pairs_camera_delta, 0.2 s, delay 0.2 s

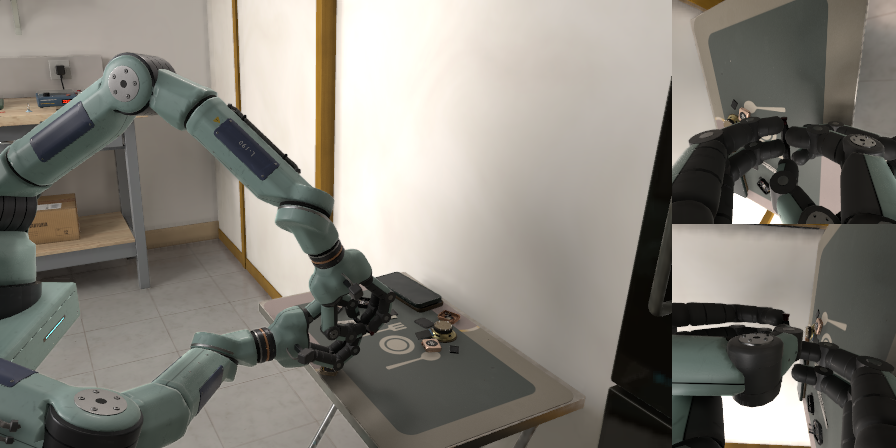R 39 186 1151, 89 -15 44, -1 94 34, 20, tips 0 -22 159, 15 20 160, -15 20 160. L 58 194 1126, 39 77 50, -80 56 -23, 0, tips 0 13 158, 15 -9 160, -15 -10 160. Camera 668, 2 -94 -34

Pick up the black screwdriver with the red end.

R: position x=+5 y=-1 z=+2 rotation rx=-0.1 ry=+0.0 rz=+0.1 grip=-3 thumb thumb_x=+0 thumb_y=+3 thumb_z=+0 index index_x=+0 index_y=-2 index_z=+0 middle middle_x=+0 middle_y=-2 middle_z=+0 | L: position x=+0 y=+0 z=+0 grip=-1 thumb thumb_x=+0 thumb_y=-10 thumb_z=-6 index index_x=+0 index_y=+9 index_z=-5 middle middle_x=+0 middle_y=+9 middle_z=-5
